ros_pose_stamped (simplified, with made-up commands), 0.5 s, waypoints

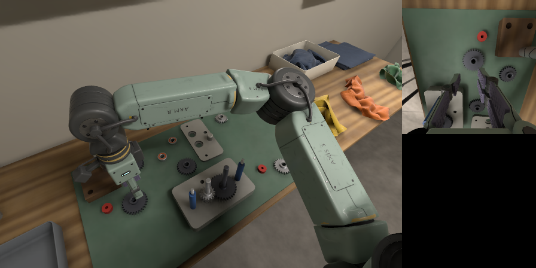R 653 238 958, -1 -1 -100, 100 0 -1, 36. Base. Camera 369 227 1421, 54 -37 -75, -55 -83 1
pose: {position: {x: 0.6528, y: 0.2380, z: 0.9584}, orientation: {x: -0.708, y: -0.706, z: 0.005, w: 0.001}}
gripper: {position: 0.0364}
base: {forward: 0.0000, left: 0.0000, turn_left: 0.000}

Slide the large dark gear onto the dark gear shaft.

pose: {position: {x: 0.6660, y: 0.2588, z: 0.9153}, orientation: {x: -0.712, y: -0.702, z: 0.002, w: 0.000}}
base: {forward: -0.0002, left: -0.0002, turn_left: 0.000}
